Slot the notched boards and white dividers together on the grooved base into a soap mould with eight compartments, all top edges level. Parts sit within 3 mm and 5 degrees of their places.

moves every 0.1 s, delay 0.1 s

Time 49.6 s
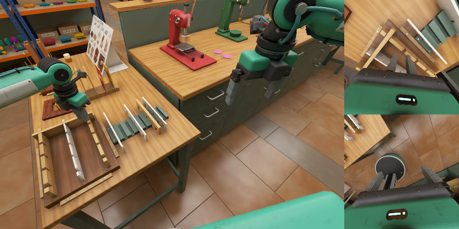C547 R555571329500600500597500524110e642529299 L415619352500600499594500465025e362561274

L547499507501480500500e524501527
L546499507500480499500e525501526
L547499507500480499500e528502527
L547499507500481500500e529500526
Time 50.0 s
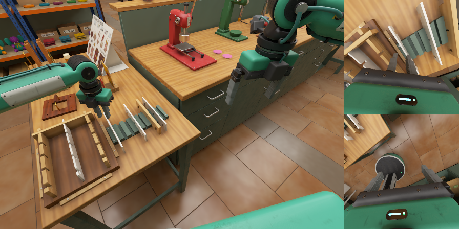C547 R555570329500600500597500524110e642530299 L434619356501600499600499494025e371561285

L548499507501481500500
L547499507501480500500
L547499507500480500500
L546499507500480500500
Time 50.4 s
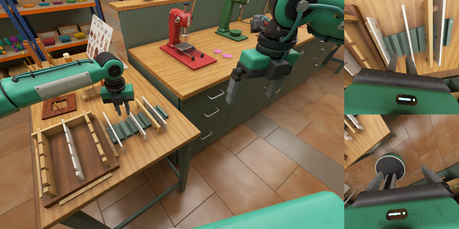C547 R555570328500600500597500524110e642529299 L457618360500600500597500525025e387561299

L547499507501481499500e537499521
L546503506501481499500
L542510506500481500500
L531522504500484500500
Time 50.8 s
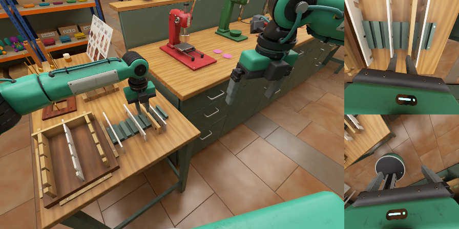C547 R555570328500600500597500524110e642529299 L474620363500600500588500548025e399561305

L516535502501491500500
L503539499501497499500
L498532498e503517500
L498520499
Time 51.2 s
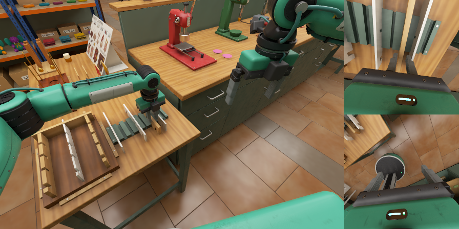C547 R555570328500600500597500524110e642529299 L480634364500600500581500558025e407569308

L499508499
L500502499
L499499499500500500500
hold
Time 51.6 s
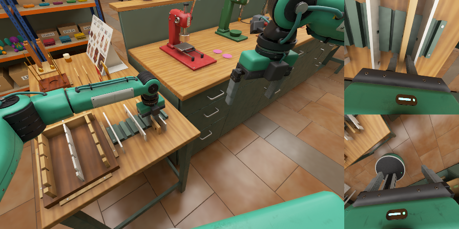C547 R555570328500600500597500524110e642529299 L480638365500600500581500558025e407571308

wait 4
L499499499
L498499499
hold
hold
hold
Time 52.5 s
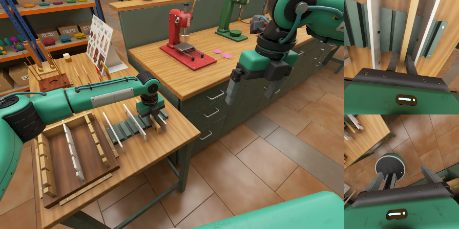C547 R555570328500600500597500524110e642529299 L480638364500600500581500558025e407571308

L500499498500500500475
hold
hold
hold
L499494499
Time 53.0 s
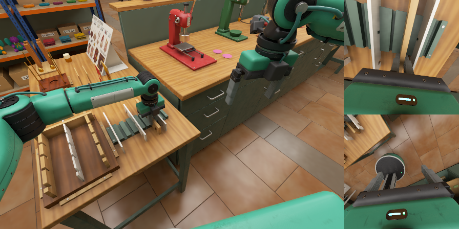C547 R555570328500600500597500524110e642529299 L480638364500600500581500558012e407571308

L499483499
L499468499500501500500
L499456499500502500500
L495455494500506500500e495476500
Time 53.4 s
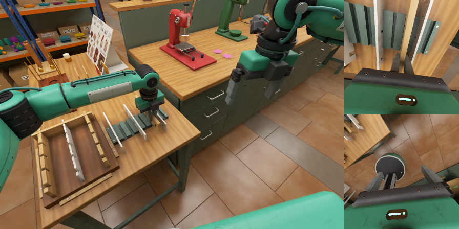C547 R555570328500600500597500524110e642529299 L480627364500600499582500557012e406566308

L487463486500513500500e485477495
L479477478500517500500e474488489
L473488473500519500500e468495485
L470497469500519500500
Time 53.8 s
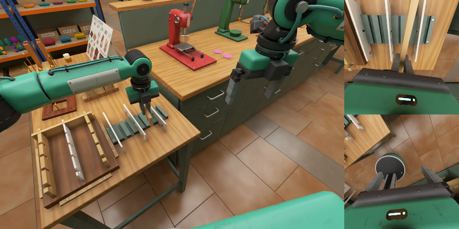C547 R555570328500600500597500524110e642529299 L474616358500600500591500541012e399560305

L470498469500519500500
L470499468500518500500
L470500468500518500500
L470500469500519500500
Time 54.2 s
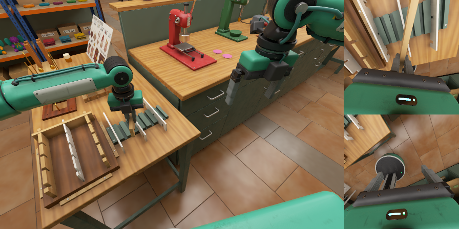C547 R555571328500600500597500524110e642530299 L460616343501600500599499511012e381560294

L469499469499519500500
L469499469499518501500e471498474
L469499468500518501500e471497472
L470499468500519500500e471499469
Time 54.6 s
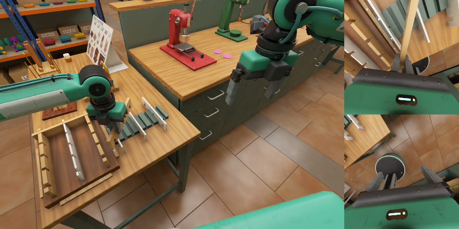C547 R555571328500600500597500524110e642530299 L449616332500600500599500487012e371560285

L470499469500519500500e473500468
L469499469500519500500
L470499469500518500500
L471499469499518500500
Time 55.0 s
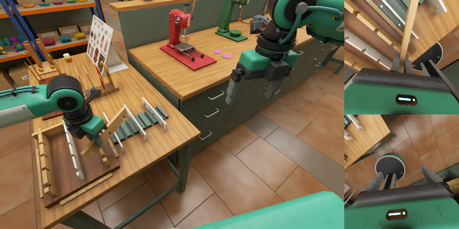C547 R555570329500600500597500524110e642530299 L437616319501600500592499460012e360560271

L471499469500519500500
L470499469500519500500
L470499469500518500500
L471499470500517501500
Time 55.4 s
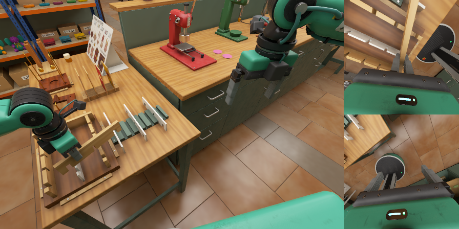C547 R555570329500600500597500524110e642530299 L423616304501600500575499434012e348561249

L473500472500517501500
L478501476500514500500
L484502482500510500500
L491503489500506500500
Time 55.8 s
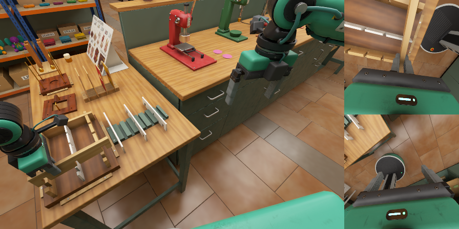C547 R555570329500600500597500524110e643530299 L414616295501600500560500420012e344561233

L496504496500503500500
L499504499
hold
L501501499
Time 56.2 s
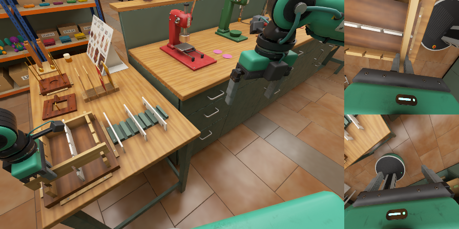C547 R555571329500600500597500524110e642530299 L413618294501600500558499419012e344562231

hold
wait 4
L501499500
hold
hold
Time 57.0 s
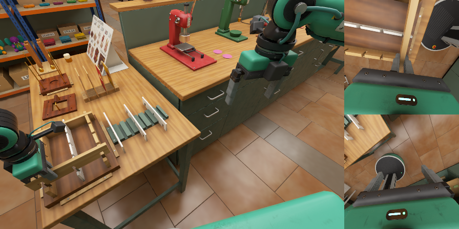C547 R555570329500600500597500524110e642530299 L413619294501600500558499419012e344562232

hold
L500500499
L500502499
L500503499
L500504499
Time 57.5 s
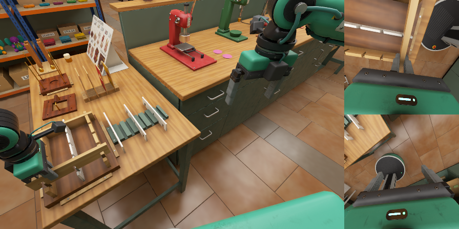C547 R555570329500600500597500524110e642530299 L413619294501600500558499419012e344562232

L500505499
L500505499e500498501
L500505499
L500504499
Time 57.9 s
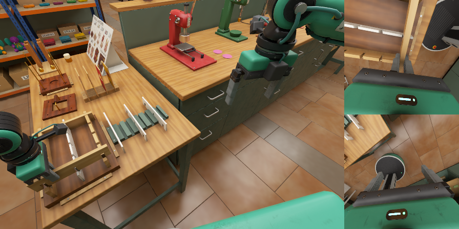C547 R555570329500600500597500524110e642530299 L413621294501600500558499419012e344562232

L500505499
L500505499
L501505499
L501504499
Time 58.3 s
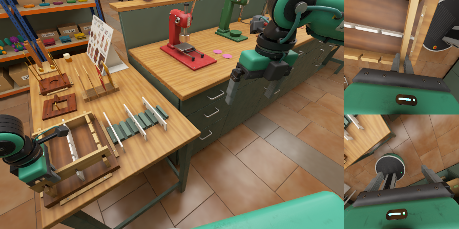C547 R555570329500600500597500524110e642529299 L413624294501600500558500419012e344562232

L501505499
L500505499
L500505499
L500505499
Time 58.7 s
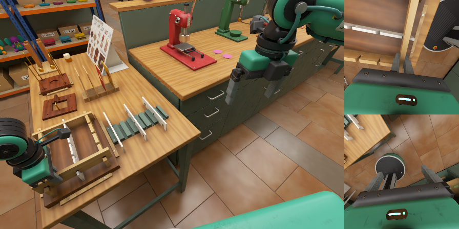C547 R555570329500600500597500524110e642529299 L413626294501600500558500419012e344563232

L500505499
L500505499
L500504500
L501504500
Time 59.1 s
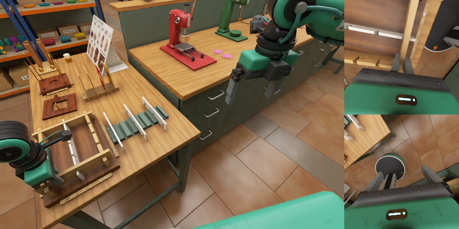C547 R555570329500600500597500524110e642529299 L413629294501600500558499419012e344564232

L501505499
L501505499
L500505499
L500505499
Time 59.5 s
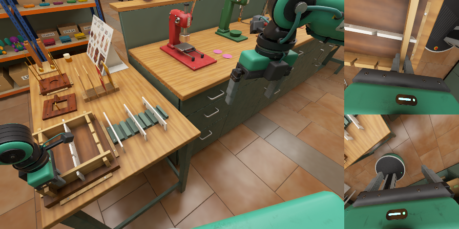C547 R555570329500600500597500524110e642529299 L413631294501600500558499419012e344565232

L500504499
hold
hold
L501500499500500500510
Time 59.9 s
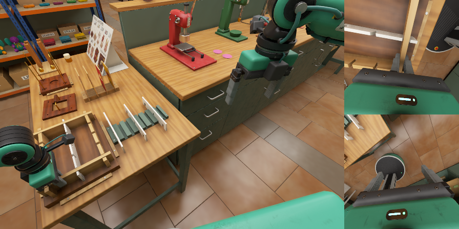C547 R555570329500600500597500524110e642529299 L413633294501600500558500419012e344566232

L501500499500500500507
hold
hold
L500498499
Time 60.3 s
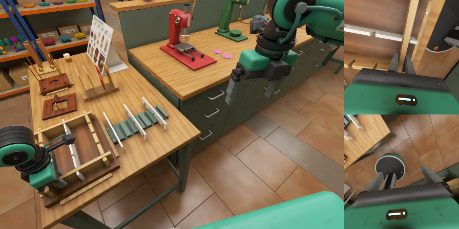C547 R555570329500600500597500524110e642529299 L413633294501600500558499419019e344566233

L500497499
L500490500
L500478500
L502471501500496500500
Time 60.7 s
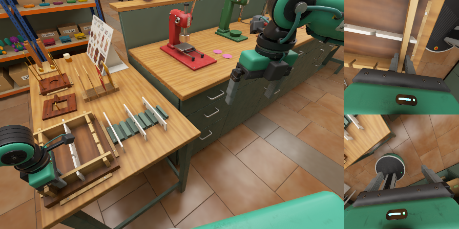C547 R555570329500600500597500524110e642529299 L413631294501600500558499419019e344565232

L505472504500489500500
L508478510500484500500
L512486517500481500500e506494526
L515493520500481500500
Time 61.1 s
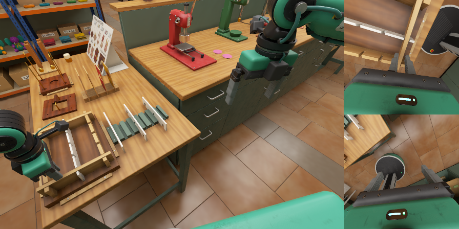C547 R555570329500600500597500524110e642529300 L415620296501600500569500427019e345562235

L516497521500481500500
L516499520500481500500
L516500520500480500500
L516500520500480500500
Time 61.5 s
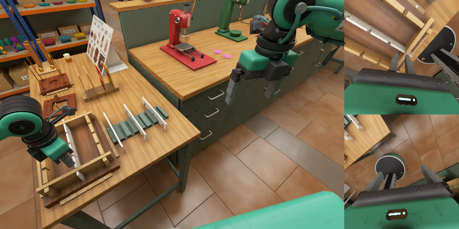C547 R555570329500600500597500524110e642529299 L422619306501600500588499453019e349562251

L516499520500481500500
L516499520501481500500
L516499520501481500500e514498526
L516499520500480500500e513496525
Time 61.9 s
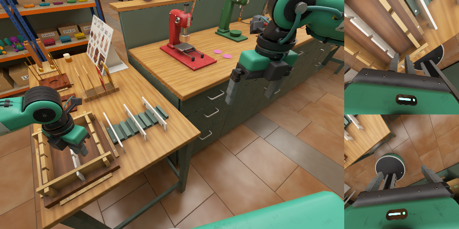C547 R555570329500600500597500524110e642529299 L427619314500600499597499476019e353562259

L516499520500481500500e514499524
L516500521501481500500e514501523
L516499521501481500500e516501523
L515500520500480500500
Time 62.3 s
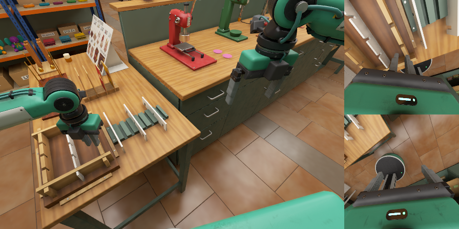C547 R555570329500600500597500524110e642529299 L434619323500600500600500504019e358561269

L515498520500481499500
L515501520501481500500
L516501520501481500500
L515505518501481500500
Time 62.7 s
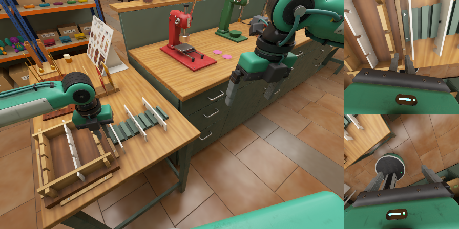C547 R555571329500600500597500524110e642530299 L440620332500600500595500532019e365563278

L512511516500481500500
L508521511500484500500e511510511
L504533505501491500500e507514506
L500536500501497500500e504517502
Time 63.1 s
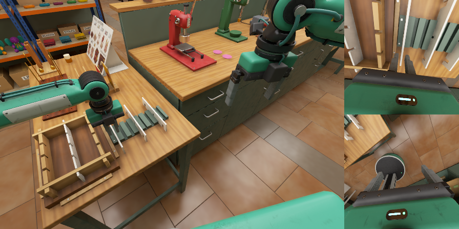C547 R555571329500600500597500524110e642530299 L445625339500600499583500556019e371566285

L499530498e502515500
L499520498
L500509499
L500502499
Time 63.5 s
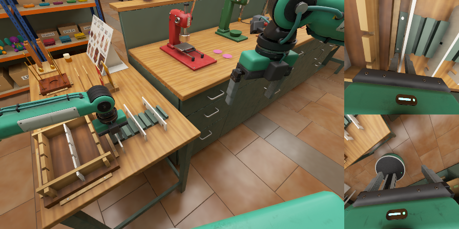C547 R555570328500600500597500524110e642529299 L446638339500600500581500558019e372571285

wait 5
L499499499
hold
L499499499
hold
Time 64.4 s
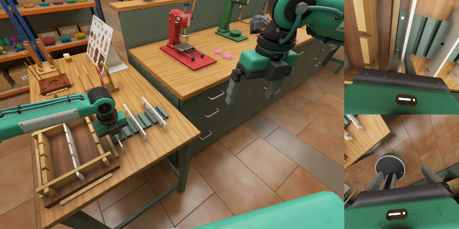C547 R555570329500600500597500524110e642530299 L445638339500600500581500558019e371571285

hold
L500499499500500500481
hold
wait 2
L499493499
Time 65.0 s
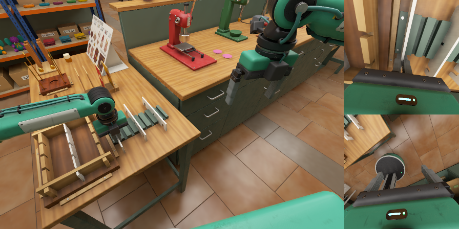C547 R555570329500600500597500524110e642530299 L445638339500600500581500558006e371571285

L499483499
L500470499
L500459499500502500500
L497457499500507500500e497479499
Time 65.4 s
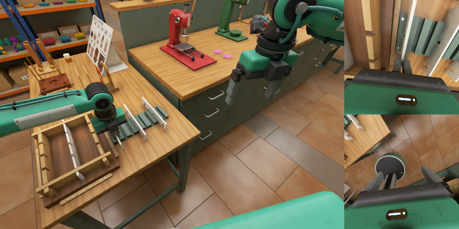C547 R555570328500600500597500524110e642529299 L446629339500600500582500558005e371567285

L492466498500513500500e496482497
L485477497500517500500e492489492
L479487496500518500500e487493487
L474493496500518500500
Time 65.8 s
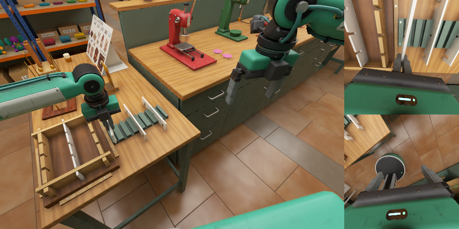C547 R555570329500600500597500524110e642530299 L441617339500600500591500541005e367561281

L473497496500519500500
L472498496500519500500
L473499496500518500500
L473499496500518500500
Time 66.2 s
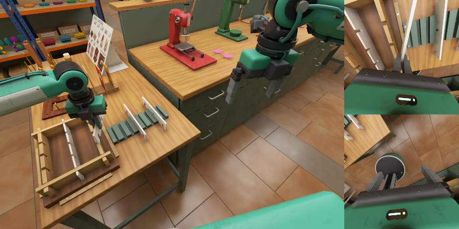C547 R555570329500600500597500524110e642529299 L432615338501600500598499517005e362560275

L473499496500518500500
L473499496501519500500
L473499496501519500500
L473499496500519501500
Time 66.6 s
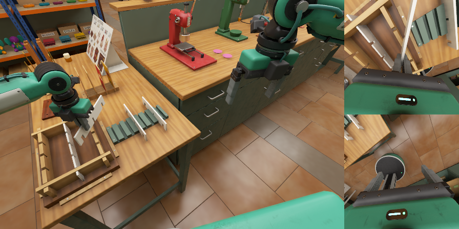C547 R555570329500600500597500524110e642529299 L419615336501600500599499487005e356561265

L473499496500518501500e491497485
L473499496500518500500
L473499496500519500500
L473499496500519500500
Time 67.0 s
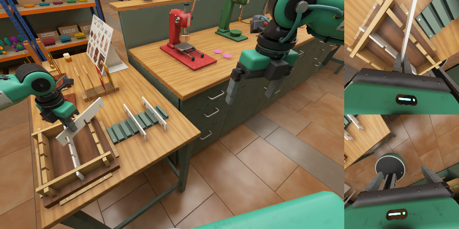C547 R555570329500600500597500524110e642529299 L409615335501600500593499464005e353560260

L472499496500519500500
L472499496500519500500
L473499496501518500500
L474499496501518500500
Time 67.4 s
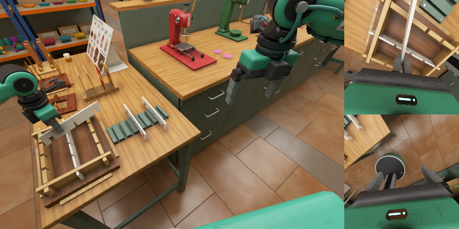C547 R555570329500600500597500524110e642529299 L398615333501600499580499440005e350561253

L477500496500517500500
L480501497500514500500
L486502498500511500500e498498495
L492503498500506501500
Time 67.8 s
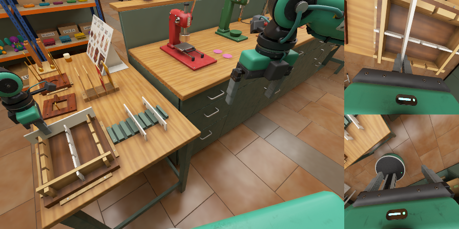C547 R555570329500600500597500524110e642529299 L388616332502600500563499422005e348561248

L497504498
L500504499500501500500
L500503499
hold
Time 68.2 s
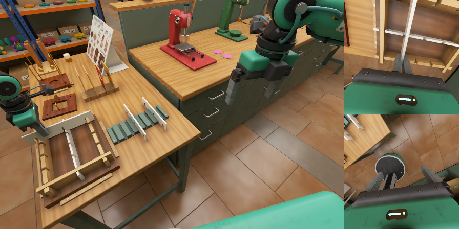C547 R555570329500600500597500524110e642530299 L385618332501600500558499419005e348561247

hold
hold
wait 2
L501499500
hold
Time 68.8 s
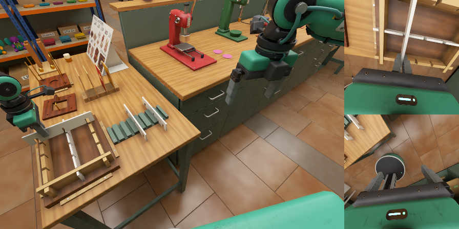C547 R555570329500600500597500524110e643530299 L385619332501600500558499419005e348561247

L501499499
hold
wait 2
L500501499
L500503499
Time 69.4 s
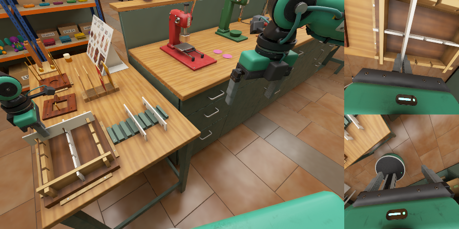C547 R555570329500600500597500524110e643530299 L385619332501600500558499419005e348562247

L500504499
L500504500
L501504500
L501505499
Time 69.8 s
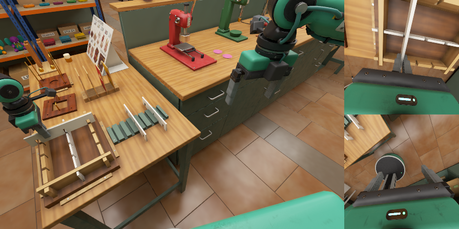C547 R555570329500600500597500524110e643530299 L385621332501600499558499419005e348562247

L501505499
L500505499
L500505499
L500505499
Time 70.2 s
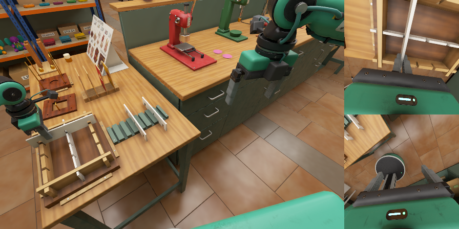C547 R555570329500600500597500524110e643530299 L385623332501600500558499419005e348563247

L500504499
L500504499
L500504499
L501505499
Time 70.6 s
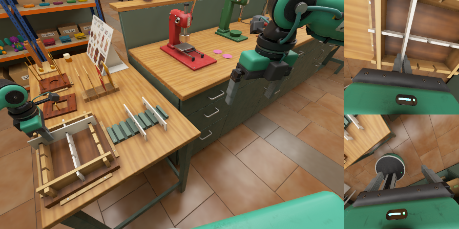C547 R555570329500600500597500524110e643530299 L385626332501600499558499419005e348564247

L501505499
L500505499
L500505499
L501505499
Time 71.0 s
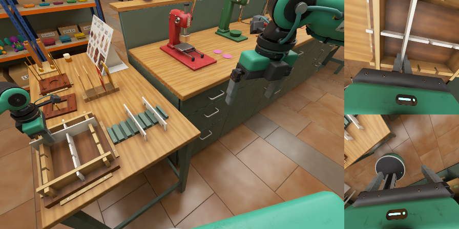C547 R555570329500600500597500524110e643530299 L385629332501600499558499419005e348565247

L501504499
L500504499
L500505499
L500505499
